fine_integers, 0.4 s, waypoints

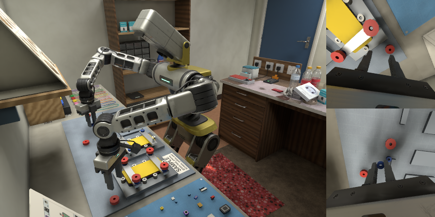R 467 -164 925, 0 -1 -100, -95 -32 0, 19. L 514 292 927, 0 -1 -100, 78 63 -1, 46. Base. Camera 648 832 1425, -48 -77 -42, -84 54 -3
46720,-16380,92544,25457,-18336,58,1891,51383,29217,92673,-13553,-28339,90,4579,0,0,0

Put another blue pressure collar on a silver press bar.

42081,-5583,93641,25468,-18350,-18,1306,53448,31691,89980,-9351,-30037,65,4579,-7,1,-3
